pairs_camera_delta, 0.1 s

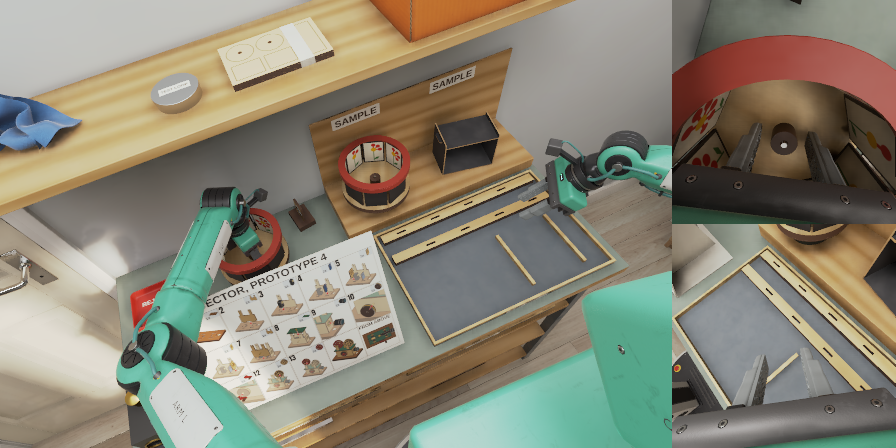R 415 -40 914, -47 40 79, 17 -84 52, 38. L -213 71 1061, 14 55 83, 63 59 -50, 50. Base. Camera 958, -13 -55 -82

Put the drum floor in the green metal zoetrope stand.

R: position x=+0 y=+0 z=+0 | L: position x=-1 y=-3 z=-5 rotation rx=+0.0 ry=+0.1 rz=-0.1 | base forward=+0 left=+0 turn_left=+0.0
